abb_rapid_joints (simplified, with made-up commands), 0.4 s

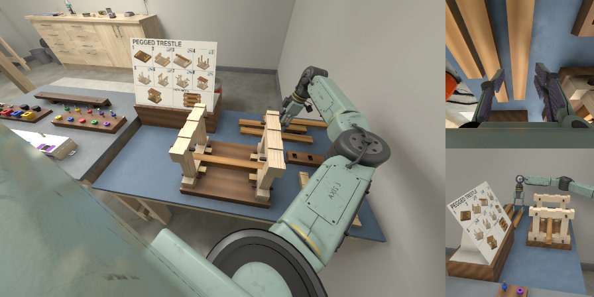R joints 23 96 -89 53 -72 91 102, 877 102 90, -8 23 -97, -94 -33 0, 58. Torso joints 608. Base. Head 31 49. Camera 223 41 575, 56 34 -75, 52 -85 0
MoveAbsJ [22.7,95.6,-89.4,53.0,-72.0,91.1,101.6], v10, fine, tool0;
g_MoveTo 57.8;
Set_torso [608.2];
Set_base [0.0,0.0,0.0];
Set_head [31.4,48.7];

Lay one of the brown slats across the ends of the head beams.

MoveAbsJ [23.2,92.3,-89.6,54.2,-74.5,88.8,101.6], v100, fine, tool0;
Set_torso [606.8];
Set_base [0.0,0.1,0.0];
